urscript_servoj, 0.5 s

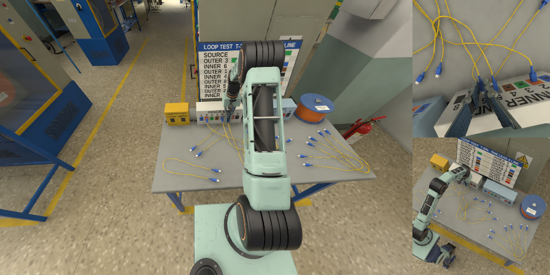R joints 2 51 -4 79 4 50 -8, 625 -44 74, 2 0 -100, -2 100 0, 12. Torso joints 422. Base. Camera -6 131 701, 61 -3 -79, -5 -100 0
servoj([0.0350, 0.8855, -0.0624, 1.3727, 0.0649, 0.8680, -0.1329])
rq_move(233)
set_torso([0.422])
set_base([0.000, 0.000, 0.0000])

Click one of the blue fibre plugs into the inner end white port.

servoj([0.0339, 0.9193, -0.0622, 1.3072, 0.0647, 0.8935, -0.1275])
rq_move(255)
set_base([0.000, 0.000, -0.0001])
